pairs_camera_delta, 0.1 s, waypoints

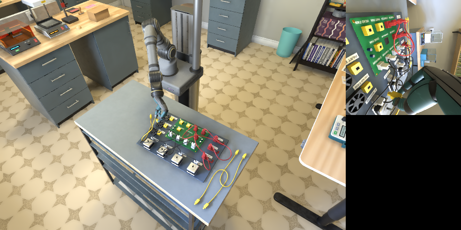R -77 24 1061, -39 88 26, 74 47 -48, 1, tips 13 28 104, 13 47 105, 5 37 53. Base. Camera 1758, -5 -68 -73

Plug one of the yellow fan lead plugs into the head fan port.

position x=+4 y=+37 z=+23 rotation rx=-5.2 ry=-3.7 rz=+2.8 grip=-1 thumb thumb_x=+1 thumb_y=+13 thumb_z=-4 index index_x=+2 index_y=-12 index_z=-4 middle middle_x=+0 middle_y=+0 middle_z=+0 | base forward=+0 left=+0 turn_left=+0.0
